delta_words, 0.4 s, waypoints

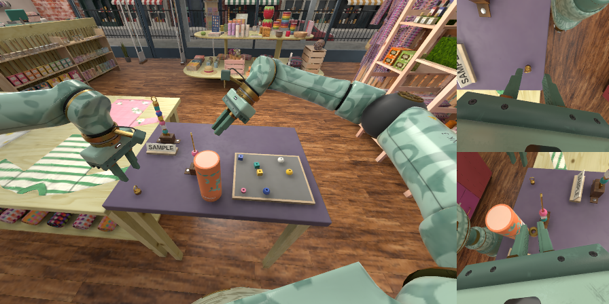R -35 289 399, -66 70 -26, -36 0 93, 17. L -289 357 284, 0 100 -1, -28 -1 -96, 38. Base. Camera 1471, 0 70 71, 100 0 0

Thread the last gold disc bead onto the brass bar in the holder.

R left 46 up 15 near 3 tipleft 1 close 4 B500500500
